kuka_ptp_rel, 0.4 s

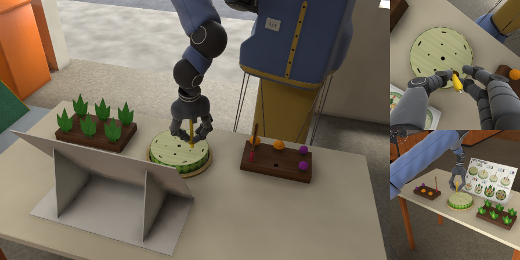R joints 122 10 -132 91 -67 44 25, 762 -60 912, -26 -11 -96, -71 70 11, 10, tips 0 -16 178, 15 25 178, -15 8 174. Torso joints 566. Base. Camera 1451 359 1542, -69 -41 -60, -52 85 2

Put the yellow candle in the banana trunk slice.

PTP_REL {A1 0.40, A2 3.07, A3 -1.49, A4 2.75, A5 -0.68, A6 -2.36, A7 -1.23}
GRIP(0.0)
SET_torso({t1 -1.2})
